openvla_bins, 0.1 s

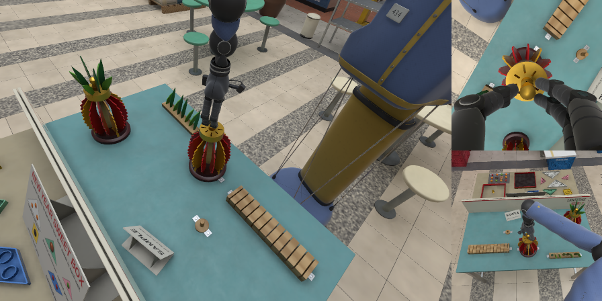R -44 -115 784, -14 67 73, -27 68 -68, 27, tips 0 -26 177, 15 24 178, -15 24 178. Base. Camera 813, 13 -64 -76

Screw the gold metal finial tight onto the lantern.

127 128 129 133 104 101 45 128 128 128 128 128 128 128 128 128 128 128 128
